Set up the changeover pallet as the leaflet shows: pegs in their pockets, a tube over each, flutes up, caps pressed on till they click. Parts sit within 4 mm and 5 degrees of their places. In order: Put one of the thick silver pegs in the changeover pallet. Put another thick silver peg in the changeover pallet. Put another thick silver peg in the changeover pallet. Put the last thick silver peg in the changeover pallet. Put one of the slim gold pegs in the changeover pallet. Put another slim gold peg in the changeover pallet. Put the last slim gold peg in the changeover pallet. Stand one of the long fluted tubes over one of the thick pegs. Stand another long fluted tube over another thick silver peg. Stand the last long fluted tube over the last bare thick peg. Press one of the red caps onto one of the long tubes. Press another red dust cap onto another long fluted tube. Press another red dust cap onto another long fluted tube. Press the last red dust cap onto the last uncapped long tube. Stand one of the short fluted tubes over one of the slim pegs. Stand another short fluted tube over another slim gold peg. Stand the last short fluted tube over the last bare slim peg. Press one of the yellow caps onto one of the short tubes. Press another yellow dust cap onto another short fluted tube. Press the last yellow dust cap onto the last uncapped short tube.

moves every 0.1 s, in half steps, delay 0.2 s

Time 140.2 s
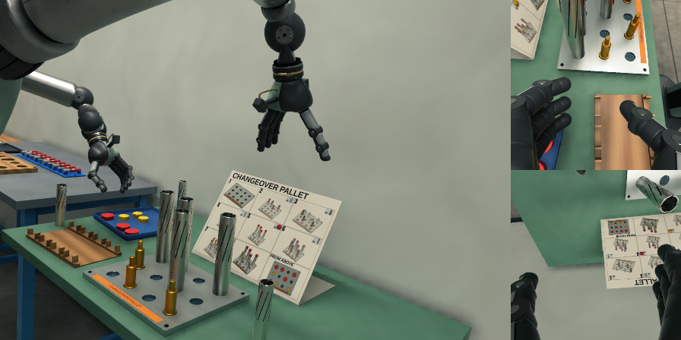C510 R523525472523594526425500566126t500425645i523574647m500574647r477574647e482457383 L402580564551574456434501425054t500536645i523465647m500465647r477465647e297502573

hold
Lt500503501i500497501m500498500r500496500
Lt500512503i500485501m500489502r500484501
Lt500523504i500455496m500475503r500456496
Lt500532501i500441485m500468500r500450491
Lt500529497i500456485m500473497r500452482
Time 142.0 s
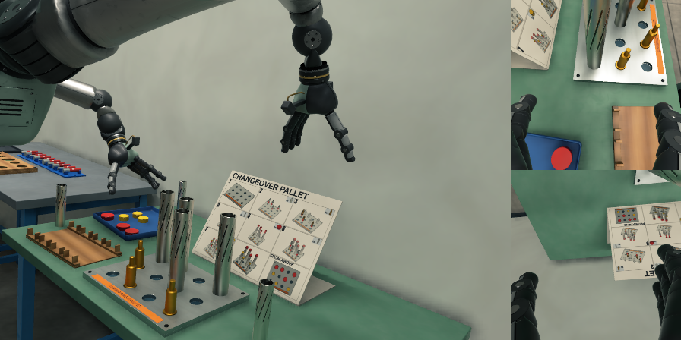C510 R543525479523594526425500566126t500425645i523574647m500574647r477574647e502457390 L422580570551574456434501425126t500575645i523398629m500426647r477398629e318502579

L494496496500500500500 B546471501
B542474501
B534479500
B526483500
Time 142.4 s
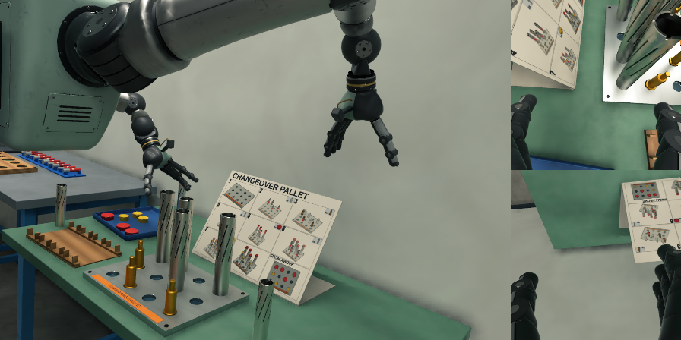C510 R567526486522594526425499566126t500425645i523574647m500574647r477574647e525457396 L445580576550574456434500425126t500575645i523397629m500426647r477398629e340502585

B515490500
hold
hold
hold
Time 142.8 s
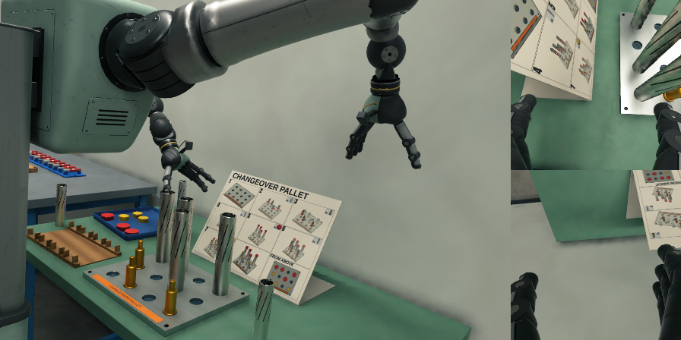C510 R576526488522594526425499566126t500425645i523574647m500574647r477574647e534458398 L454580579550574456434500425126t500575645i523397629m500426647r477398629e348502588

hold
hold
hold
hold
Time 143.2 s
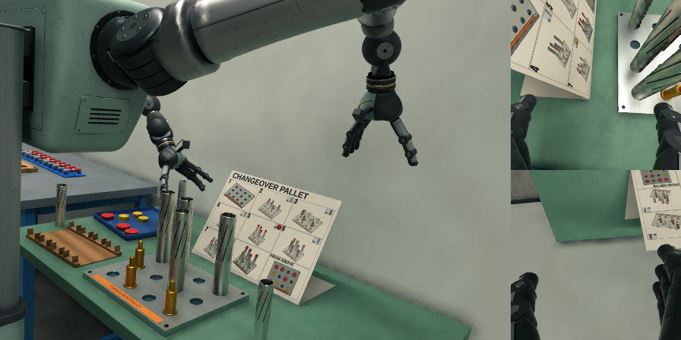C510 R574525488523594526425500566126t500425645i523574647m500574647r477574647e534457399 L452580579551574456434501425126t500575645i523397629m500426647r477398629e348502588

L496496496
hold
hold
L484506507506506502500t500497500m500503500
